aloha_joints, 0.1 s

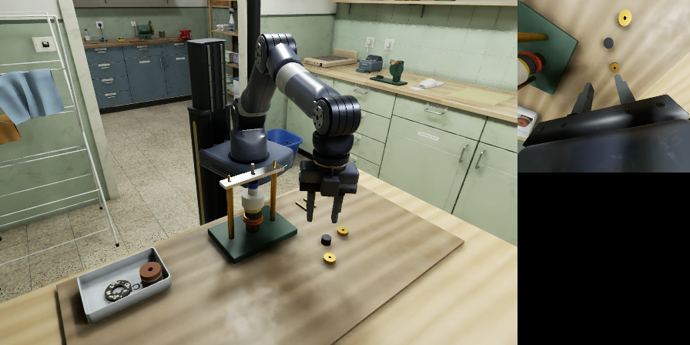R joints 30 53 42 0 85 21, 580 -305 953, -1 0 -100, 78 62 -1, 42. Torso joints 436. Base. Camera 849 -804 1360, -59 65 -48, 73 68 1
[0.529, 0.916, 0.740, -0.006, 1.490, 0.368, 0.38, 0.436, 0.000, 0.000, 0.000]

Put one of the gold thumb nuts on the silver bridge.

[0.504, 0.998, 0.715, -0.002, 1.430, 0.253, 0.38, 0.436, 0.000, 0.000, 0.000]
